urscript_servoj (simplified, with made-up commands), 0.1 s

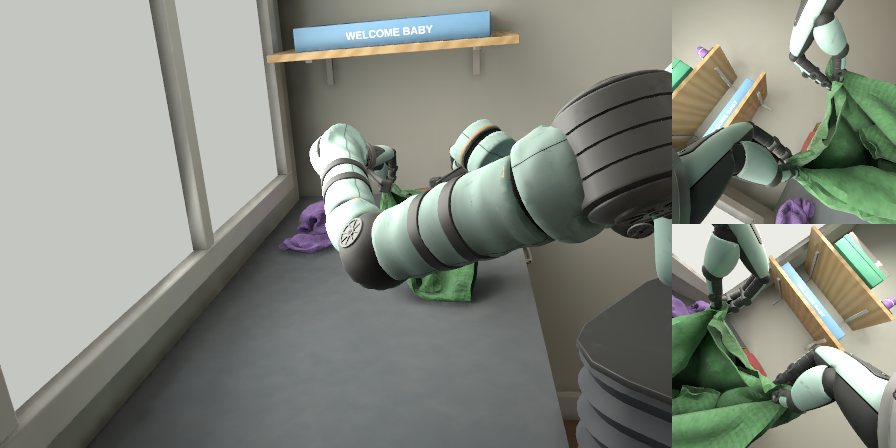R joints 49 9 -39 101 24 -154 121, 533 -111 990, 36 -42 -83, 69 -48 54, 0, tips 10 35 104, 19 45 106, 4 51 105. L joints 63 21 -29 66 97 -55 -38, 640 -24 990, 35 -43 -84, -21 83 -51, 0, tips 14 -34 105, 18 -46 106, 3 -39 106. Torso joints 250. Base. Camera -159 710 1290, 75 -57 -32, -63 -77 -9
right: servoj([0.8525, 0.1485, -0.6767, 1.7708, 0.4117, -2.6808, 2.1135])
right: rq_move(253)
right: set_thumb([0.010, 0.035, 0.104])
right: set_index([0.019, 0.045, 0.106])
right: set_middle([0.004, 0.051, 0.105])
left: servoj([1.0985, 0.3590, -0.5078, 1.1459, 1.7000, -0.9604, -0.6678])
left: rq_move(255)
left: set_thumb([0.014, -0.034, 0.105])
left: set_index([0.018, -0.046, 0.106])
left: set_middle([0.003, -0.039, 0.106])
set_torso([0.250])
set_base([0.000, 0.000, 0.0000])

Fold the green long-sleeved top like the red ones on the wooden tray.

right: servoj([0.8545, 0.1558, -0.6761, 1.7674, 0.4161, -2.6725, 2.1127])
right: rq_move(255)
right: set_thumb([0.016, 0.060, 0.091])
right: set_index([0.016, 0.024, 0.096])
right: set_middle([0.004, 0.046, 0.102])
left: servoj([1.1053, 0.3515, -0.5080, 1.1292, 1.7023, -0.9606, -0.6757])
left: set_thumb([0.016, -0.062, 0.090])
left: set_index([0.016, -0.029, 0.097])
left: set_middle([0.004, -0.028, 0.099])
set_base([0.018, -0.021, 0.0000])
